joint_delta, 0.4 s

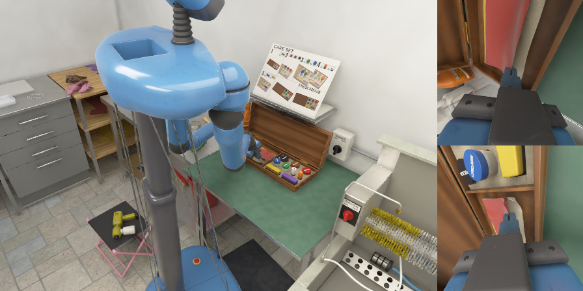R joints -50 22 62 -23 -57 134, 515 184 904, 55 14 -82, -80 -20 -57, 2. L joints 24 -10 102 7 -58 -102, 468 367 905, 55 14 -82, -80 -20 -57, 2. Torso joints 816. Base. Camera -358 -998 1949, 38 74 -56, 89 -46 0

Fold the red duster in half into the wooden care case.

R495491507497500506503 L503491501502509496498 B500500500
